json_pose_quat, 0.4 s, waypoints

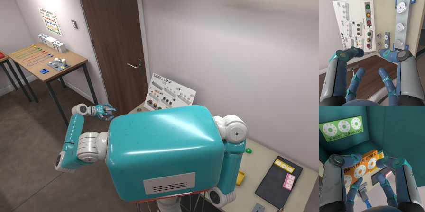R 187 -251 140, 10 -59 -80, -27 -79 55, 40, tips 0 -34 123, 19 0 119, 0 20 119, -37 0 123. L 511 269 315, 44 -69 -58, -82 -4 -57, 44, tips 0 29 123, 29 0 123, 0 -29 123, -29 0 123. Base. Camera -570 47 1237, 76 -6 -65, -13 -99 -7
{"right": {"position": [0.187, -0.251, 0.140], "rotation": [0.301, 0.943, -0.113, 0.090], "gripper": 0.040, "thumb": [0.000, -0.034, 0.123], "index": [0.019, 0.000, 0.119], "middle": [0.000, 0.020, 0.119], "ring": [-0.037, 0.000, 0.123]}, "left": {"position": [0.511, 0.269, 0.315], "rotation": [0.053, 0.559, -0.689, 0.458], "gripper": 0.044, "thumb": [0.000, 0.029, 0.123], "index": [0.029, 0.000, 0.123], "middle": [0.000, -0.029, 0.123], "ring": [-0.029, 0.000, 0.123]}, "base": [0.000, 0.000, 0.000]}

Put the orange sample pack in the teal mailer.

{"right": {"position": [0.272, -0.188, 0.135], "rotation": [0.215, 0.961, -0.090, 0.152], "gripper": 0.025, "thumb": [0.000, -0.023, 0.120], "ring": [-0.020, 0.000, 0.119]}, "left": {"position": [0.511, 0.269, 0.316], "index": [0.029, 0.000, 0.124], "middle": [0.000, -0.029, 0.124], "ring": [-0.029, 0.000, 0.124]}}
